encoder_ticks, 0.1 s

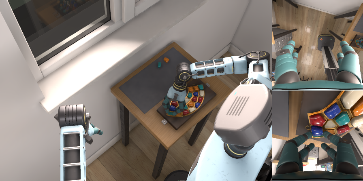R joints 10 64 -39 113 -101 69 17, 340 -226 48, -10 40 -91, -97 -25 0, 24, tips 18 -20 131, 19 20 132, -19 17 130, -19 -17 130. L joints 124 50 -105 101 -67 97 -41, 457 220 390, 0 0 -100, 0 -100 0, 112, tips 19 66 131, 19 -66 131, -19 -66 131, -19 66 131. Torso joints 795. Base. Camera 131 406 1366, 27 -41 -87, -81 -58 2
2167,2781,1603,3333,900,2832,2239,24,18,-20,131,19,20,132,-19,17,130,-19,-17,130,3454,2620,851,3194,1283,3152,1582,112,19,66,131,19,-66,131,-19,-66,131,-19,66,131,795,0,0,2048

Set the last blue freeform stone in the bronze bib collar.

2167,2776,1600,3328,895,2829,2236,24,18,-21,131,19,21,132,-19,17,130,-19,-17,130,3454,2620,851,3194,1283,3152,1582,112,19,66,131,19,-66,131,-19,-66,131,-19,66,131,795,0,0,2048
